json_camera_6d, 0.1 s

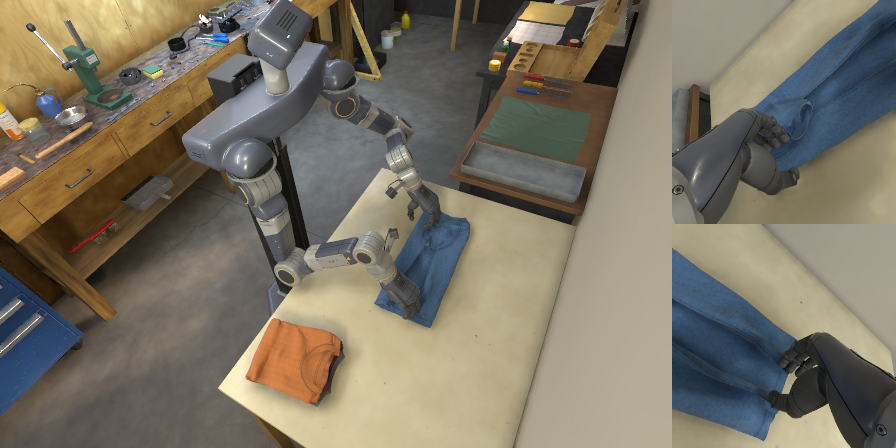R 185 221 1150, -1 61 79, 87 40 -30, 35, tips 15 22 124, 21 73 125, 4 73 125, -13 73 122, -27 75 109. L 275 -10 1328, -2 61 79, -86 -42 30, 38, tips 15 -21 124, 21 -74 125, 4 -73 125, -13 -73 122, -28 -75 109. Base. Camera 1859, -10 -66 -75
{"right": {"position": [0.185, 0.221, 1.150], "rotation": [0.500, -0.685, 0.530, 0.866, 0.403, -0.296], "gripper": 0.035, "thumb": [0.015, 0.022, 0.124], "index": [0.021, 0.073, 0.125], "middle": [0.004, 0.073, 0.125], "ring": [-0.013, 0.073, 0.122], "little": [-0.027, 0.075, 0.109]}, "left": {"position": [0.275, -0.010, 1.328], "rotation": [-0.516, 0.675, -0.527, -0.856, -0.419, 0.301], "gripper": 0.038, "thumb": [0.015, -0.021, 0.124], "index": [0.021, -0.074, 0.125], "middle": [0.004, -0.073, 0.125], "ring": [-0.013, -0.073, 0.122], "little": [-0.028, -0.075, 0.109]}, "base": [0.000, 0.000, 0.000]}

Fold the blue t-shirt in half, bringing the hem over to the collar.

{"right": {"position": [0.184, 0.217, 1.144], "rotation": [0.470, -0.694, 0.546, 0.883, 0.368, -0.292], "gripper": 0.000, "thumb": [0.018, 0.052, 0.114], "index": [0.021, 0.057, 0.121], "middle": [0.005, 0.064, 0.122], "ring": [-0.013, 0.068, 0.122], "little": [-0.027, 0.070, 0.109]}, "left": {"position": [0.274, -0.015, 1.322], "rotation": [-0.553, 0.659, -0.511, -0.833, -0.437, 0.338], "gripper": 0.027, "thumb": [0.015, -0.024, 0.124], "index": [0.021, -0.073, 0.125], "middle": [0.004, -0.072, 0.125], "ring": [-0.013, -0.071, 0.122], "little": [-0.028, -0.072, 0.109]}, "base": [0.000, 0.000, 0.000]}
